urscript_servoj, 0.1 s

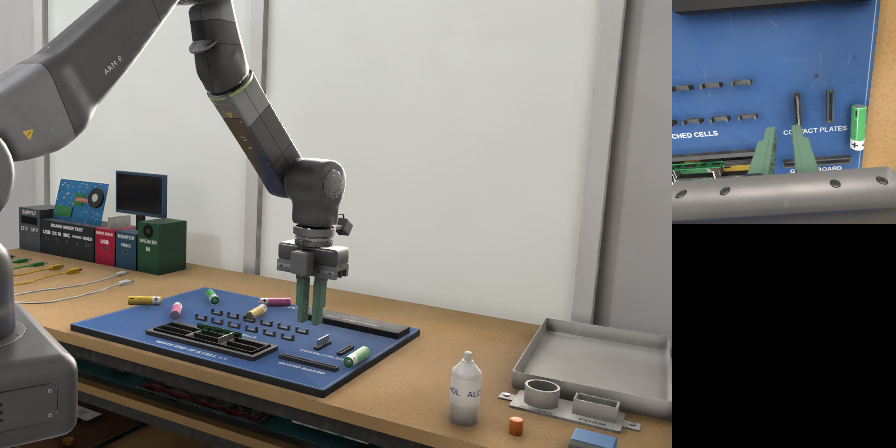R joints -13 56 81 0 43 -11, 597 59 65, -1 0 -100, 40 -92 -1, 17. Torso joints 529. Base. Camera -28 -804 368, 61 78 -14, 79 -61 5
servoj([-0.2280, 0.9835, 1.4165, 0.0083, 0.7461, -0.1882])
rq_move(216)
set_torso([0.529])
set_base([0.000, 0.000, 0.0000])

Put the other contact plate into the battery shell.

servoj([-0.2024, 1.0307, 1.3567, 0.0034, 0.7547, -0.2107])
